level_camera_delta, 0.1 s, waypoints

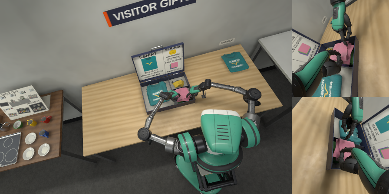R 217 1368 699, 11 99 -3, -96 12 26, 0, tips 33 78 94, 29 110 122, 6 40 64, -10 37 59, -22 37 55. L 37 1350 670, -3 100 -4, -68 -5 -73, 0, tips 33 -78 94, 29 -109 121, 5 -40 63, -10 -37 59, -22 -37 54. Base. Camera 2270, -14 87 47, 99 16 0

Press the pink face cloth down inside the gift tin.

R500503502500497497500t500500500i500501500m500500500r500500500l500500500 L499499500500499500500t501499500i500500500m500500501r500500500l500500500 B500500500
